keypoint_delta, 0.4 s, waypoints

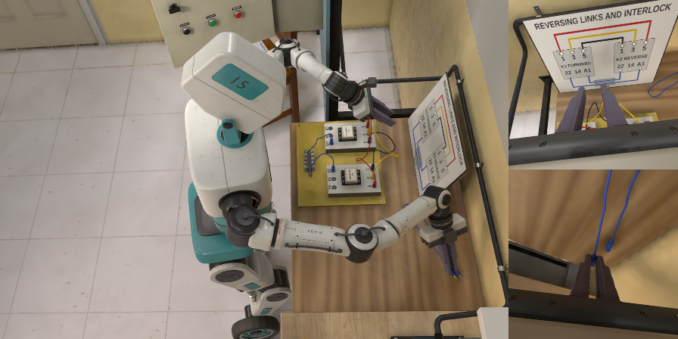R 432 1652 635, 21 83 -52, 92 0 38, 10. L 288 1477 1093, 68 73 0, 1 0 -100, 30. Base. Camera 1708, -9 84 53, 99 11 0

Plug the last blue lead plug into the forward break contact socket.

R514355496541471479519473476 L487506470478508468498509466 B500500500
